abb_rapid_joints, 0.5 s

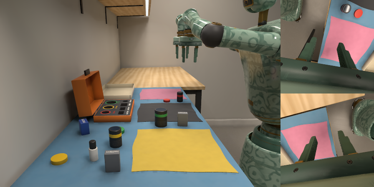R joints 129 51 -90 107 -117 126 -80, 503 -239 985, 1 0 -100, -100 -6 -1, 49. L joints 116 7 -74 91 -134 138 -53, 486 -15 983, 2 1 -100, 100 6 2, 49. Torso joints 171. Base. Camera 634 1115 1087, 10 -96 -24, -99 -10 -3
T_ROB_R: MoveAbsJ [128.8,50.6,-90.5,107.3,-116.5,125.9,-79.7], vmax, fine, tool0;
T_ROB_R: g_MoveTo 49.2;
T_ROB_L: MoveAbsJ [115.6,7.3,-73.6,90.6,-134.5,137.7,-53.1], vmax, fine, tool0;
T_ROB_L: g_MoveTo 49.2;
Set_torso [170.7];
Set_base [0.0,0.0,0.0];

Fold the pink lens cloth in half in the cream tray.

T_ROB_R: MoveAbsJ [128.7,50.6,-90.5,107.1,-116.5,125.9,-79.8], vmax, fine, tool0;
T_ROB_L: MoveAbsJ [115.6,7.2,-73.7,90.4,-134.5,137.6,-53.2], vmax, fine, tool0;
Set_base [42.1,3.1,0.0];
